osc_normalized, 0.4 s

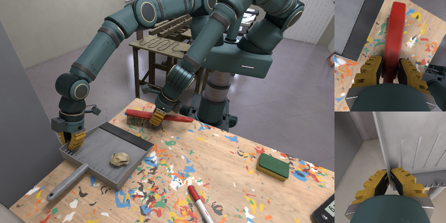R 736 -465 842, 33 -8 -94, 23 97 0, 1. L 539 -235 865, 4 -38 -93, -100 -9 -1, 31. Camera 1030 -90 1323, -75 -16 -64, -26 96 7

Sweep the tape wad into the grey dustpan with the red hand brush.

[0.000, -0.001, 0.000, 0.000, 0.000, 0.000, 1.00, 0.000, -0.001, -0.007, 0.000, 0.000, 0.000, -0.50]
